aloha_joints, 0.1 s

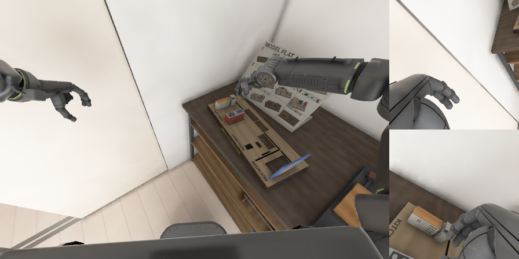R joints 106 45 -123 86 79 -38 42, 638 -245 161, 0 2 -100, 99 15 1, 21, tips 13 22 104, 20 56 105, 5 55 105, -9 34 56, -18 33 50. L joints 130 85 -113 127 83 -70 35, 442 309 293, -1 0 -100, -99 17 0, 48, tips 12 -9 104, 20 -69 106, 5 -70 105, -8 -34 56, -18 -32 50. Torso joints 702. Base. Camera 128 -4 584, 61 -3 -79, -6 -100 0
[2.273, 1.477, -1.978, 2.222, 1.445, -1.224, 0.611, 0.59, 0.012, -0.009, 0.104, 0.020, -0.069, 0.106, 0.005, -0.070, 0.105, -0.008, -0.034, 0.056, -0.018, -0.032, 0.050, 1.856, 0.789, -2.152, 1.503, 1.371, -0.657, 0.736, 0.26, 0.013, 0.022, 0.104, 0.020, 0.056, 0.105, 0.005, 0.055, 0.105, -0.009, 0.034, 0.056, -0.018, 0.033, 0.050, 0.702, 0.000, 0.000, 0.000]

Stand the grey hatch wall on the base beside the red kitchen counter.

[2.273, 1.476, -1.978, 2.221, 1.444, -1.224, 0.611, 0.60, 0.013, -0.009, 0.104, 0.019, -0.069, 0.106, 0.005, -0.069, 0.105, -0.008, -0.034, 0.056, -0.018, -0.032, 0.049, 1.975, 0.972, -2.173, 1.743, 1.245, -0.799, 0.903, 0.22, 0.013, 0.024, 0.104, 0.020, 0.055, 0.105, 0.005, 0.053, 0.105, -0.009, 0.034, 0.056, -0.018, 0.033, 0.050, 0.702, 0.000, 0.000, 0.000]
